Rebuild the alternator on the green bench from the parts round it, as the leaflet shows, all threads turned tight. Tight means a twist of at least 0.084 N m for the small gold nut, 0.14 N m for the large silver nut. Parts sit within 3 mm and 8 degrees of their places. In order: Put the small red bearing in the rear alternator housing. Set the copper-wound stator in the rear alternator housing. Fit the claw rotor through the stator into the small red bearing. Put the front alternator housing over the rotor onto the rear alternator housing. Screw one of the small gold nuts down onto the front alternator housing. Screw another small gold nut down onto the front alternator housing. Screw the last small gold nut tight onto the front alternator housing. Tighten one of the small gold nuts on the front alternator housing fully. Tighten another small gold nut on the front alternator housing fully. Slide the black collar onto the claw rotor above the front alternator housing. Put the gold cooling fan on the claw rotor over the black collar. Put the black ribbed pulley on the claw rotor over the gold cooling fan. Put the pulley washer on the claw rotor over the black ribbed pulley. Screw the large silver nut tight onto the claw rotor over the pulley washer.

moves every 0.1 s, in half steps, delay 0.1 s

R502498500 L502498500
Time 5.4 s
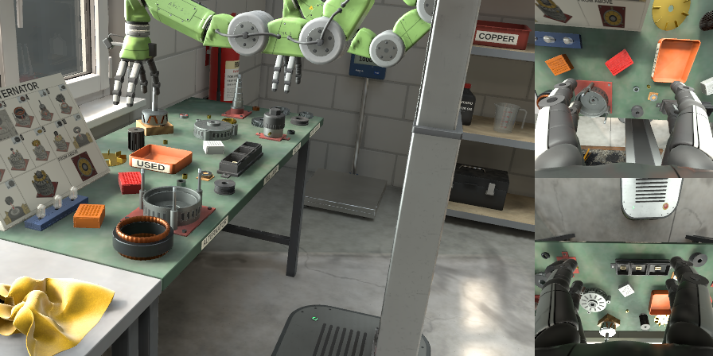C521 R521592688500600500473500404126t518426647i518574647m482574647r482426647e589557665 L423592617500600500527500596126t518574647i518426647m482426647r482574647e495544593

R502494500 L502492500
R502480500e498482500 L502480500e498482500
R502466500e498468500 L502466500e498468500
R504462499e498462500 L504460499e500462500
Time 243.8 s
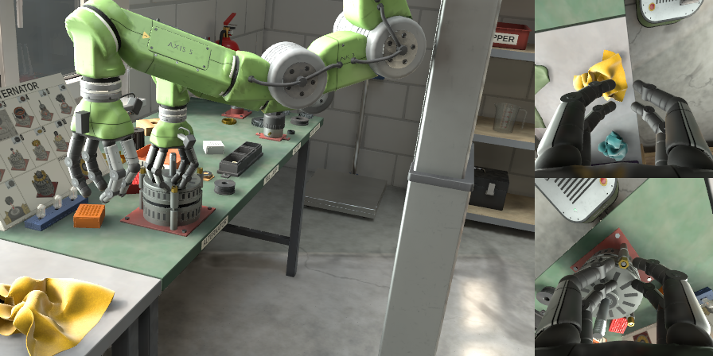C521 R455626558500600500421500439023t518480646i518520647m482519646r482481647e529571578 L441595467500600500588500453023t518520647i518480647m482481647r482519647e514547489

R502468500
R500448500
R502436502
R502434502
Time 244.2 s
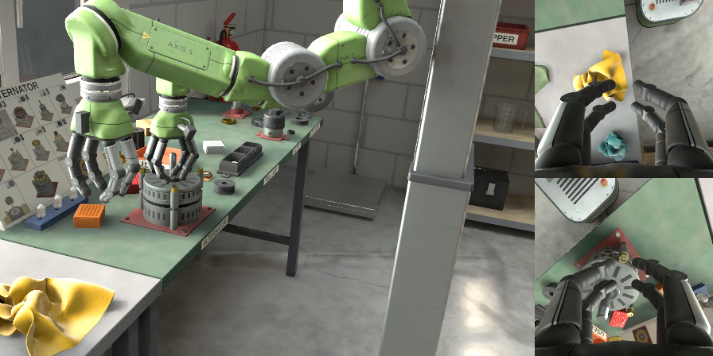C521 R454617557499600500421499439023t518481646i518520647m482519646r482481647e528569578 L441595467500600500588499453023t518520647i518480647m482481647r482519647e514547489

R502442502
R502458500
R502476502
R502490502
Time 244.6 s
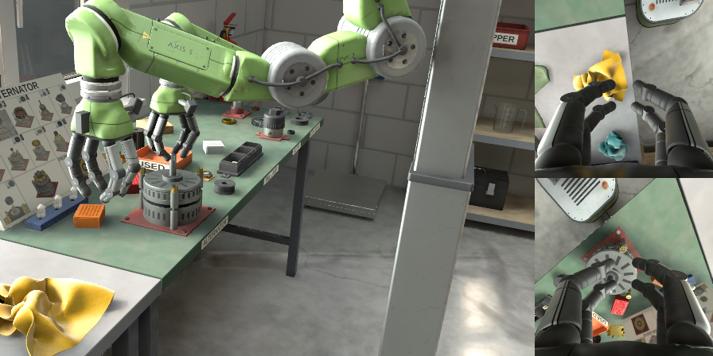C521 R455607557499600500421500439023t518481646i518520647m482519646r482481647e526566577 L441595467500600500588500453023t518520647i518480647m482481647r482519647e514547489

hold
hold
R505498513500496500500 L502500512
R508496527498494498500 L501504526
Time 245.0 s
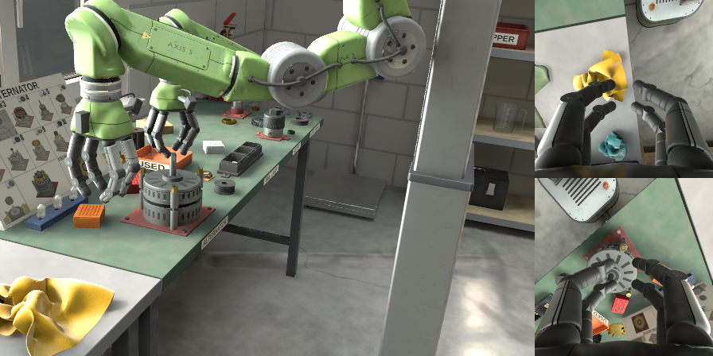C521 R455606558500600500421500439023t518481646i518520647m482519646r482481647e526566578 L441595467500600500588500453023t518520647i518480647m482481647r482519647e514547489

R512494551498490498500 L498508549500502502500e502522510
R519492572500486500500e507504513 L496512570e501528514
R524490589500482500500e507506515 L495516587500504500500e501518516
R526488601500480500500e511504516 L493518597e500510518
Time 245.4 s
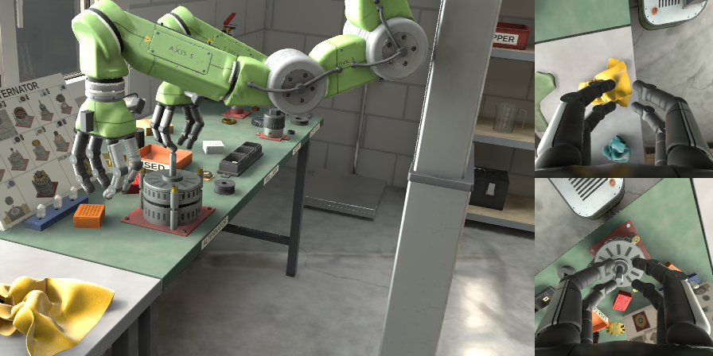C521 R457605570500600500427500432023t518481646i518520647m482519646r482481647e530568583 L440597480500600499588500452023t518520647i518480647m482481647r482519647e515551492

R531490604500480502500 L494520601502502500500
R533490603500478502500 L494520601502504500500
R535490603502478500500 L494520599
R539488602502478500500 L494520599502504502500
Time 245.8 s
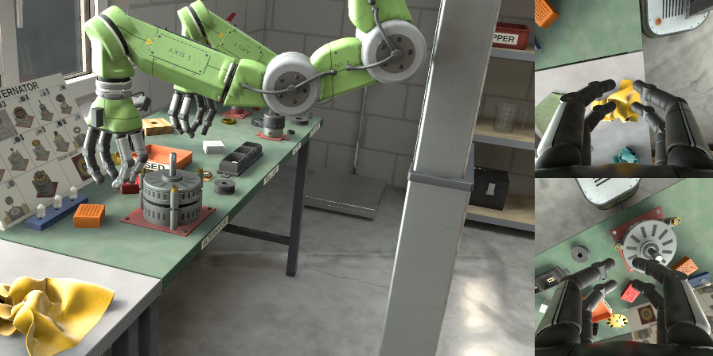C521 R464602593500600499439499421023t518481646i518520647m482519646r482481647e537567590 L438602502500600499586499450023t518520647i518480647m482481647r482519647e513552496

R541488600502478500500 L492520600502504502500
R543490600502478498500 L492520600
R545490599502478498500 L492520600500504500500
R548490596502478500500 L494520599
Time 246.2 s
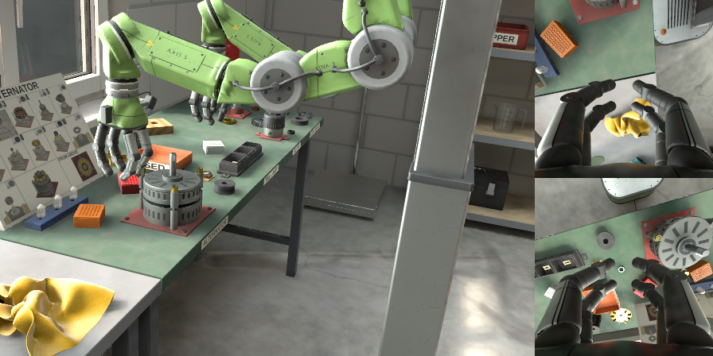C521 R473600615500600499453499412023t518481646i518520647m482519646r482481647e543564595 L436607524500600499585499448023t518520647i518480647m482481647r482519647e508552502

R552490594502478500500 L492518600502504502500
R554488593502478500500 L492518600
R555488591502478500500 L494518599502502502500
R557488591502478500500 L494520599502504502500
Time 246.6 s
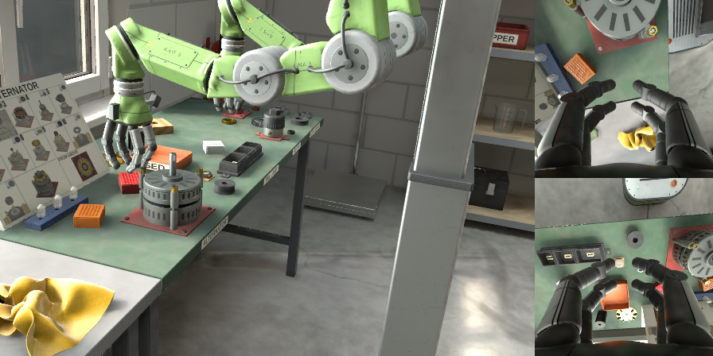C521 R484598636500600499469499405023t518481646i518520647m482519646r482481647e547560599 L434611547500600499584499446023t518520647i518480647m482481647r482519647e501551512

R559488588502478500500 L491520598
R560490586502480500500 L490520594502504502500
R556490574502482500500 L493520579
R549490561502484500500 L494520560
